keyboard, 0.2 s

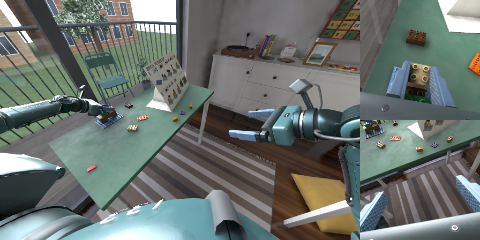R 199 256 271, -54 56 63, 73 -5 68, 110. L -409 413 569, 46 58 68, 83 0 -56, 30. Base. Camera 483, 0 67 75, 100 0 0

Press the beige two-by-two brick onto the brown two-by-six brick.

L> a2 s1 x29
